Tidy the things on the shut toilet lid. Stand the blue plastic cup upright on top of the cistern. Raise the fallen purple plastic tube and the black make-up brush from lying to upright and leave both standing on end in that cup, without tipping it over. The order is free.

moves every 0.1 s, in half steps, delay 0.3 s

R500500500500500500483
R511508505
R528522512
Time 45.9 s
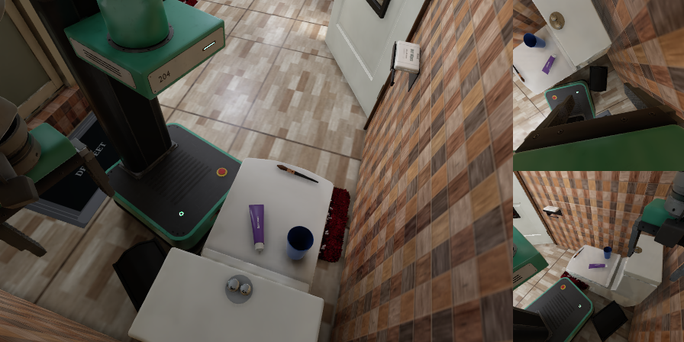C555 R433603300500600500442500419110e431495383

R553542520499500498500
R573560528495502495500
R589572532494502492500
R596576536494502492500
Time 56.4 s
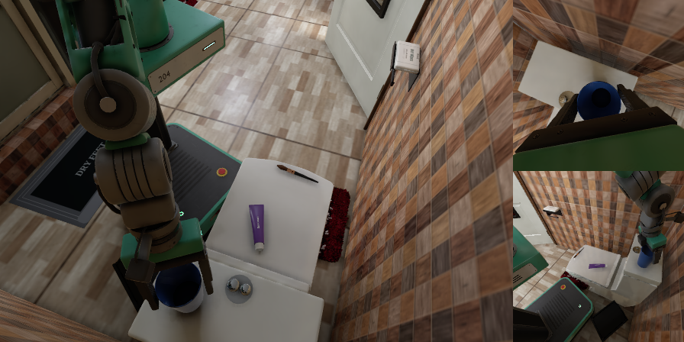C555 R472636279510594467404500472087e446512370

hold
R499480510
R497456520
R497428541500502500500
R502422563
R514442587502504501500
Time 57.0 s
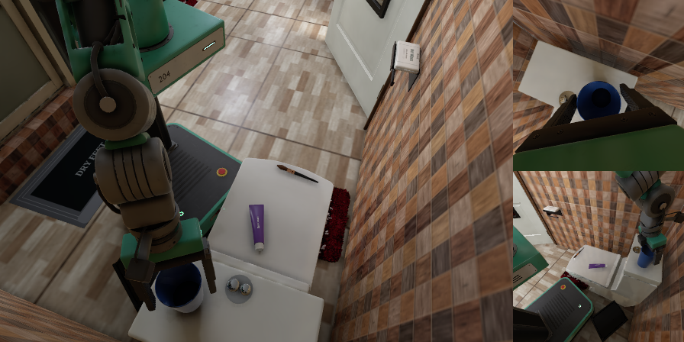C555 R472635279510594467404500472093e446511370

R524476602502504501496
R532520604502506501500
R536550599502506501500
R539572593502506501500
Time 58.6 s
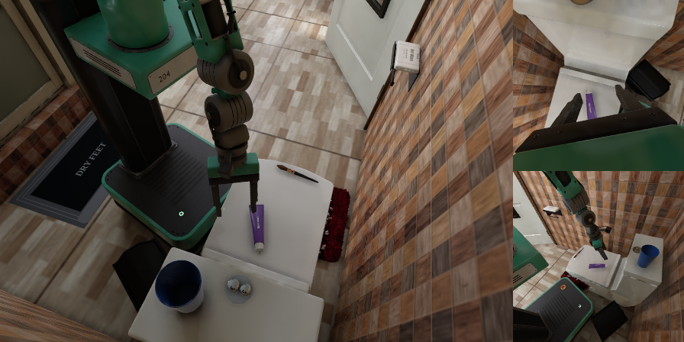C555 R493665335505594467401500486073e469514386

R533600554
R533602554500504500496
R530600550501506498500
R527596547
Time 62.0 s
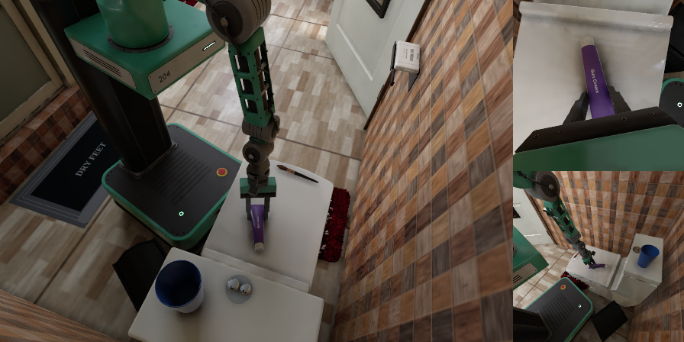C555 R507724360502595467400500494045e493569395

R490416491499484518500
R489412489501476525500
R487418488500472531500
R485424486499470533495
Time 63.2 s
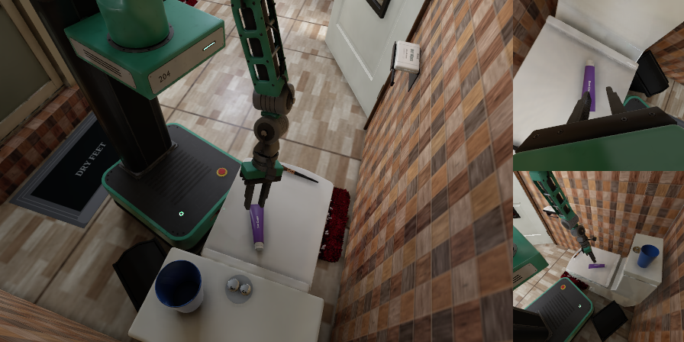C555 R504698356486593466408475469031e494546397

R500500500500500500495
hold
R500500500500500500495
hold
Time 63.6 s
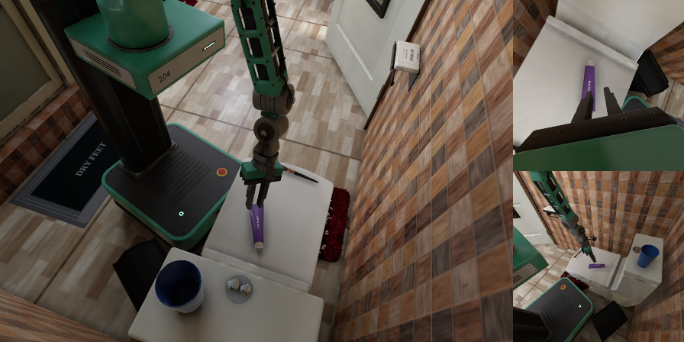C555 R504698356486593466408475469021e494546397

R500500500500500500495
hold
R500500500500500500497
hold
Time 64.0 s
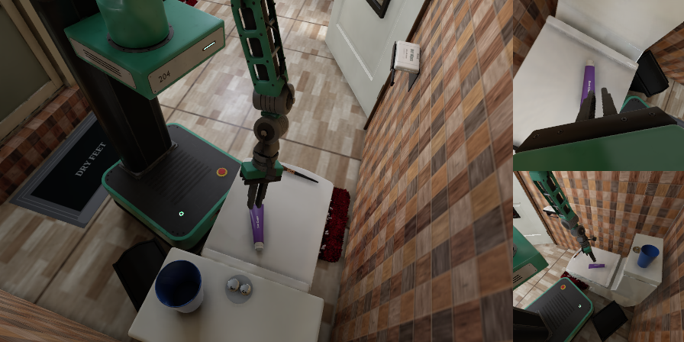C555 R504698356486593466408475469011e494546397

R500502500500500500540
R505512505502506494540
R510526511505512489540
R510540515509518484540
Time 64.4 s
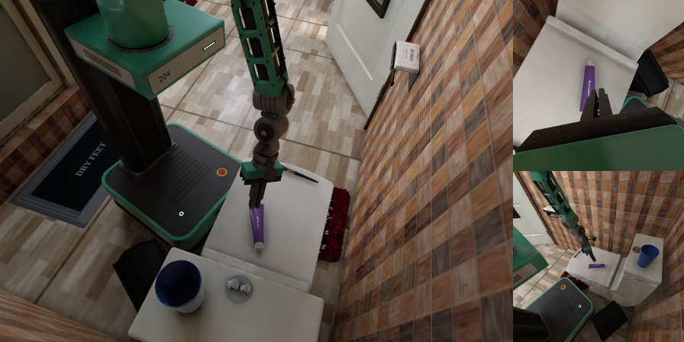C555 R504698356486593466408475469005e494546397

R512546516510522480540
R509552513510524478535
R510550509508524477500
R505542505507520481500
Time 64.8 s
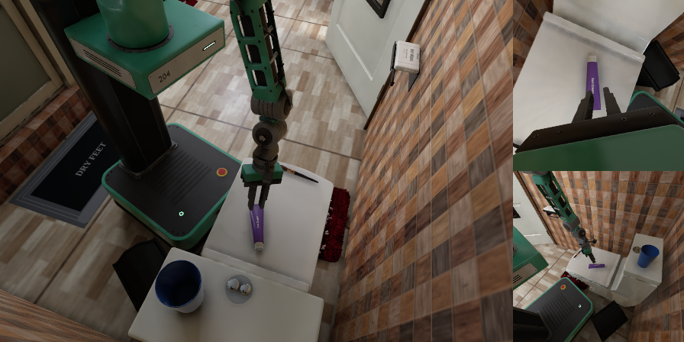C555 R505703359490595470404483477028e494549395

R505532503506514485500
R501518502
R501510502501502496500
R500502500501502498500
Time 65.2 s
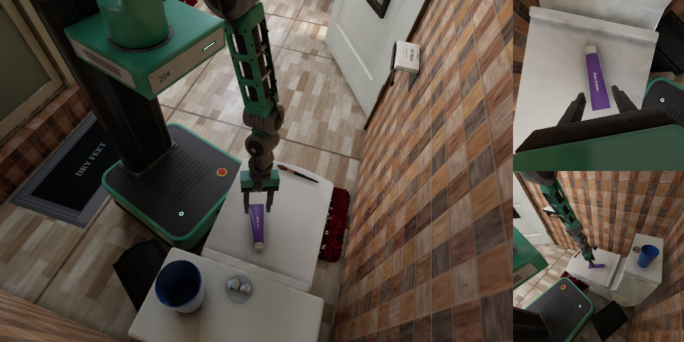C555 R507712360499597476400497491059e492555391

hold
hold
hold
R500516500
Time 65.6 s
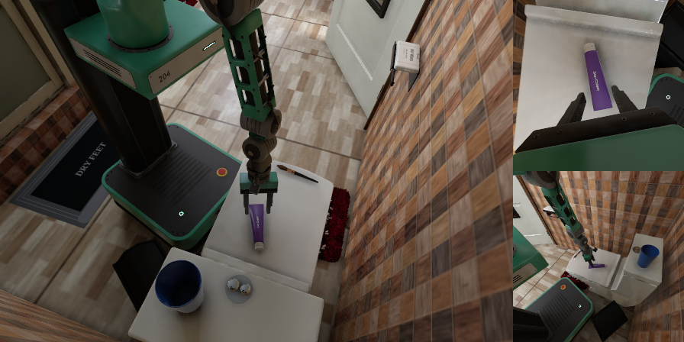C555 R507714361501597477400500494059e491557390

R500534500
R500546500
R500542500500502500495
R500534500
R500526500
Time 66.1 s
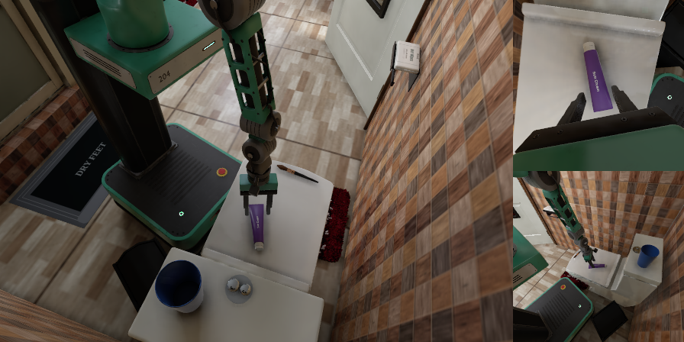C555 R507717360501597478400500494059e491560389

R500512500500500500495
R500504500500500500496
R500500500
R500500500500500500495
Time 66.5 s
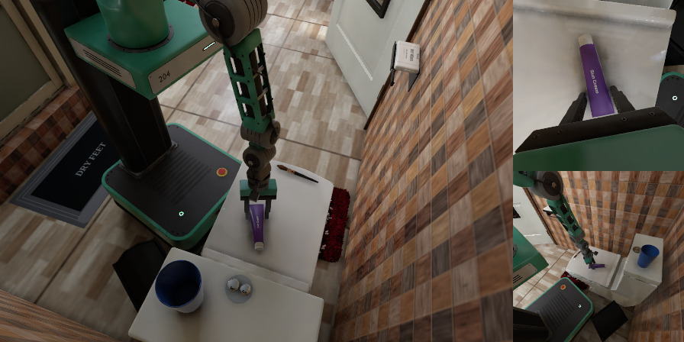C555 R507724360501597478400500495054e491567389

hold
R500500500500500500495
hold
hold
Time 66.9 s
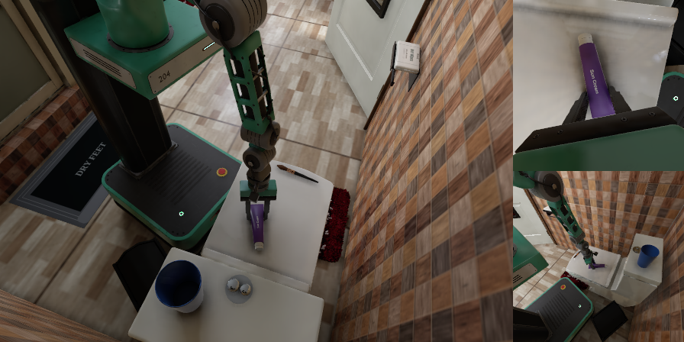C555 R507725360501597478400500495046e491568389

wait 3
R498482499
R497460497500498500500
R496432493500490508500
R490416491500482516500
R489410489500476525500
R484416490500472531500
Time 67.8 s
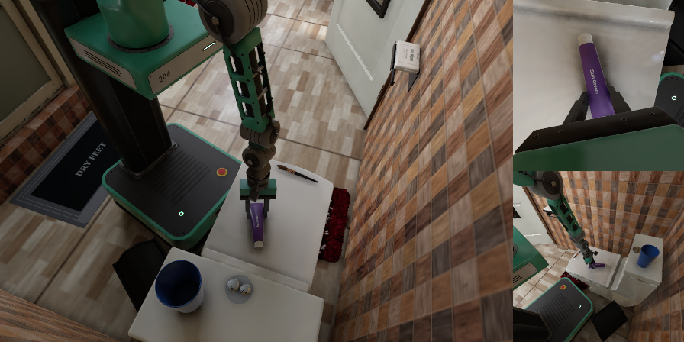C555 R507721360501597478400500494045e491564389

R485422488499470533500
R485424486499468533500
R486422482499468533500
R484422481499468533500
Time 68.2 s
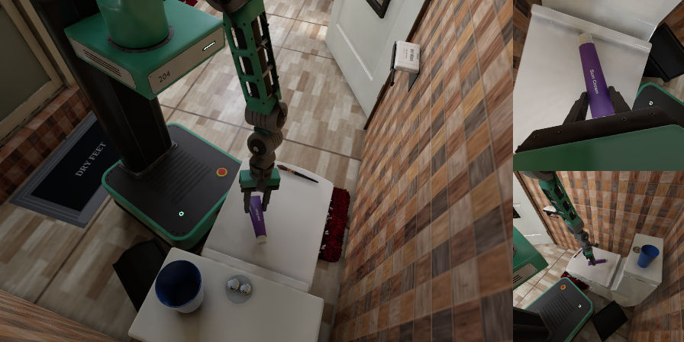C555 R505705358491597477403486480045e491550391

R484424481499470533500
R482424481499470533500
R483422479499468533500
R483422477497468532500
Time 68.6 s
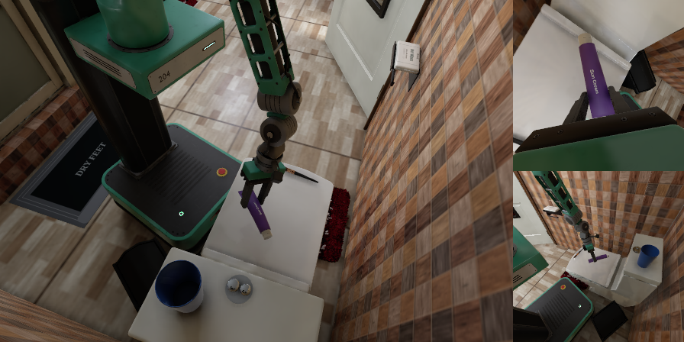C555 R502691355476594474414467460045e492541394

R484422475497468532500
R484424473497470532500
R483424473499470533500
R481424472499470533500
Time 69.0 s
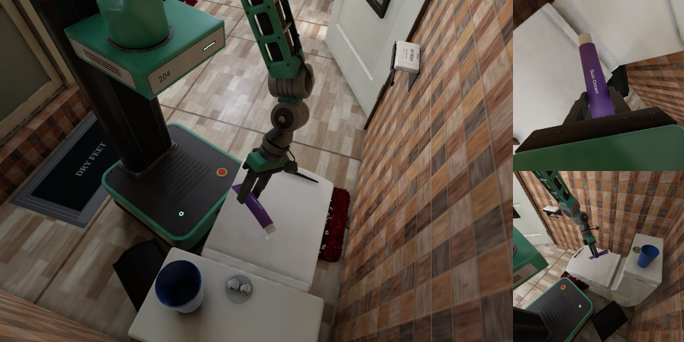C555 R498676351463587467433451444045e493535398

R483424471500470531500
R484426469498470531500
R482426468497470532500
R482426468497470532500
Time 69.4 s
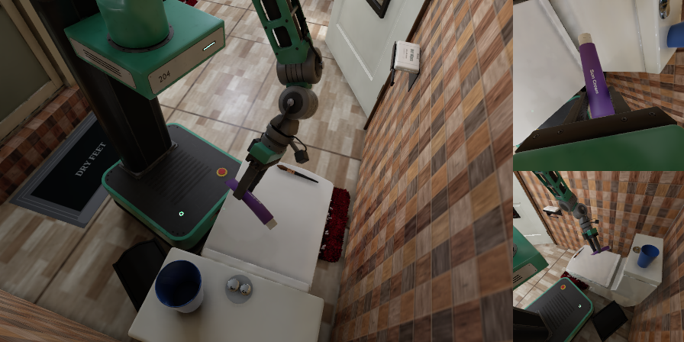C555 R495661346453578459458439432045e493530402

R484426467499468533500
R483426462499468533500
R483430462500470531500
R482430460498470531500
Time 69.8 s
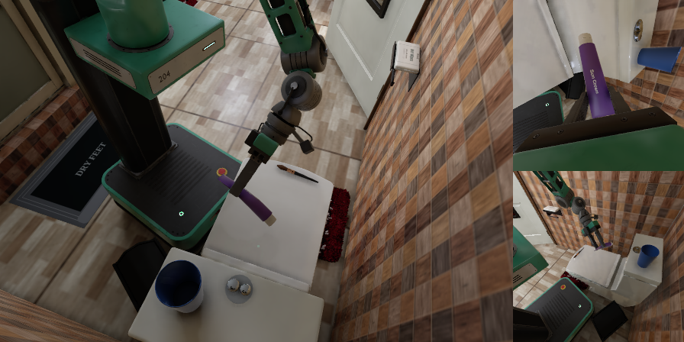C555 R491647340448568448486433427045e493527404

R482430458498470531500
R482430458497468532500
R483432456497468532500
R483432456498468531500
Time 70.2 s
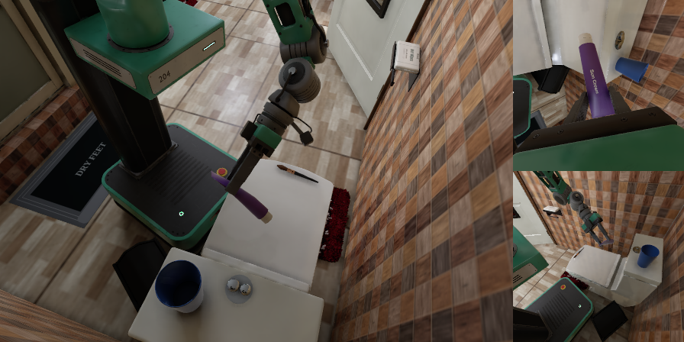C555 R488633333447557438515434427045e491522405

R481436454500470531500
R482436452499470533500
R482438450497470532500
R483440448498468531500
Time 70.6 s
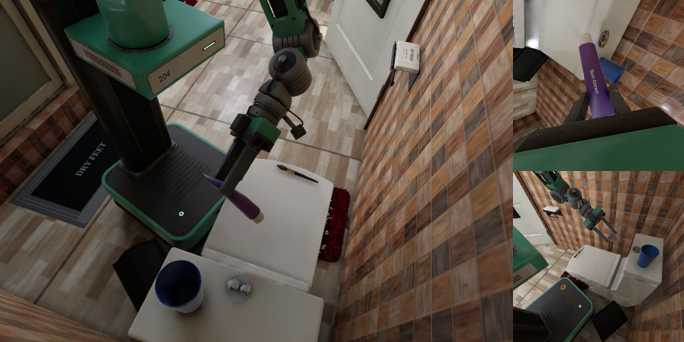C555 R485620324451546426543440433045e488518405

R481444447498470531500
R482446443500468531500
R483450441500470531500
R481452439500468531500
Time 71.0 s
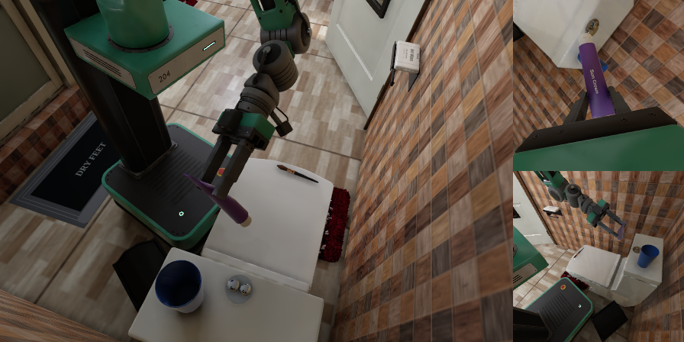C555 R481609315458536417568452445045e484513403

R479458438498470531500
R480462437498468531500
R480468435500470531500
R481474431500470529500
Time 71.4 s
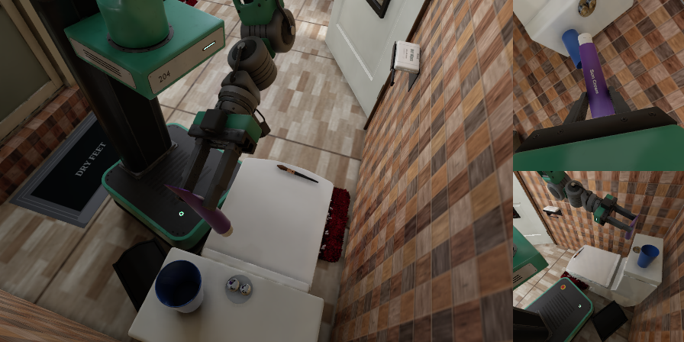C555 R478599303469529409586468461045e476507399

R480484428500470529500
R480492428500474525500
R483500441500482516500
R488508461
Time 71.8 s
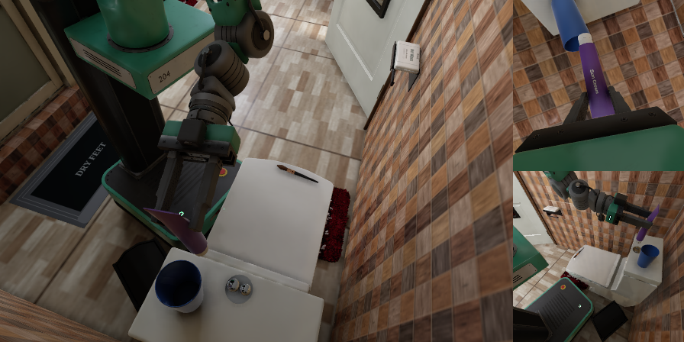C555 R474592291483524404597487480045e468503394

R495510482501496502500
R498506491
hold
R500500500
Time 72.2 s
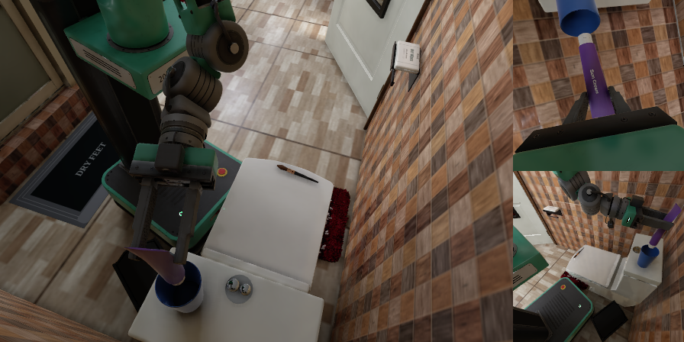C555 R470592279492522403600499492045e462503388

hold
R500500500
hold
R501514498
R501538498498500499500
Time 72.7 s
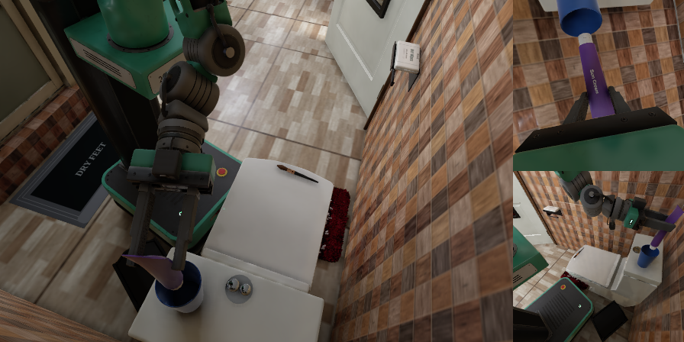C555 R470593278493523403600500493045e461503387

R501570498
R501598498
R499604498
R499590498501500498500
R500568500
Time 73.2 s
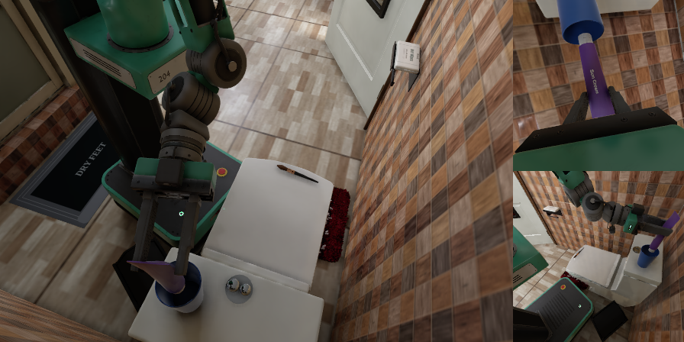C555 R470599278493522403600500493045e464508383

R500548500
R500534500
R500520500
R500510500500500500513
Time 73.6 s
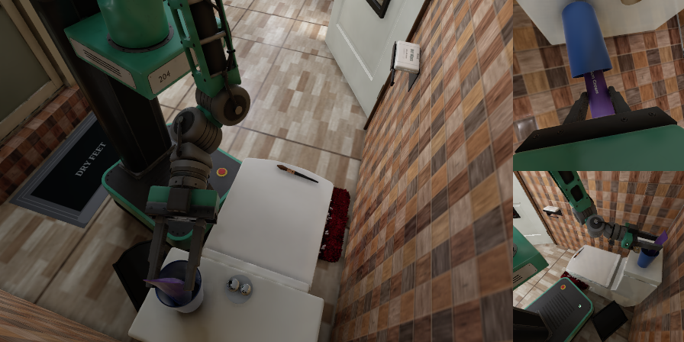C555 R470617277493522403600499493045e471523376

hold
hold
hold
hold
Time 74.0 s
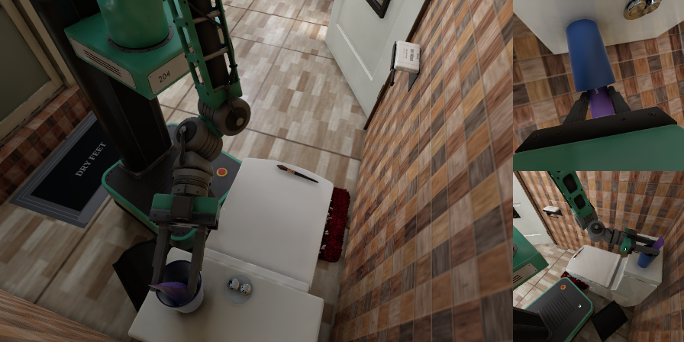C555 R470622277493522403600499493045e472528374

hold
hold
hold
hold
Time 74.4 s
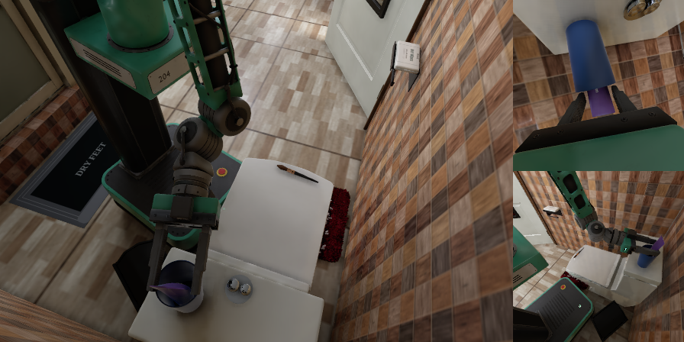C555 R470622277493522403600499493058e472528374

hold
R502498523
R505498549500502500500
R515502583503506495500
R522506601506512487500
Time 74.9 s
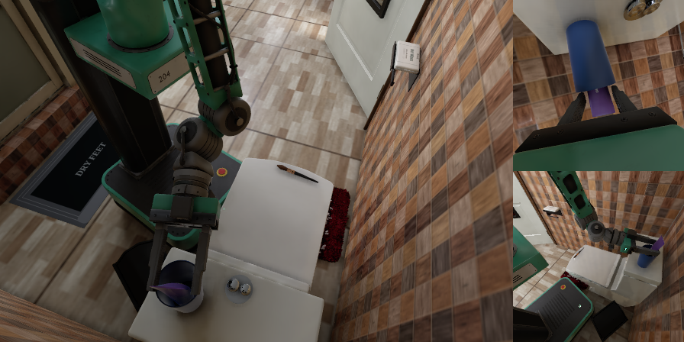C555 R470622277493522403600499493058e472528374

R525514606512518478500
R529522601516524473495
R531528593516526471500
R533534592518528472500
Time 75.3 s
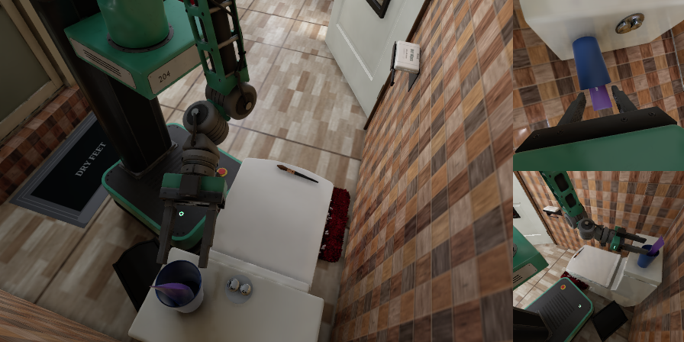C555 R473623290491525404599496489058e478527382

R533538592518526470500
R536540590519526468495
R538546589519528468500
R541548586520528470495
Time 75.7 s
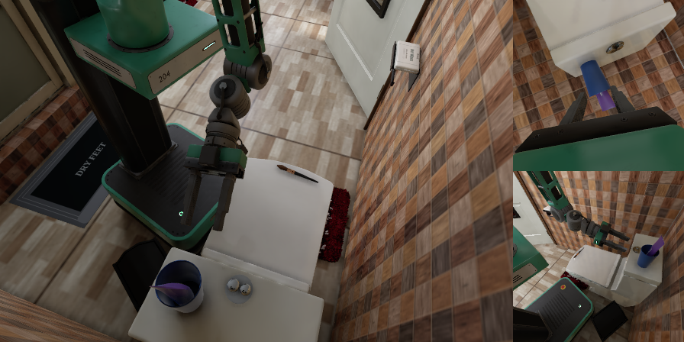C555 R478627309482536409594480473053e485523395

R543550586520528470500
R542552584520526470495
R542554582518526470500
R545558580521526468495
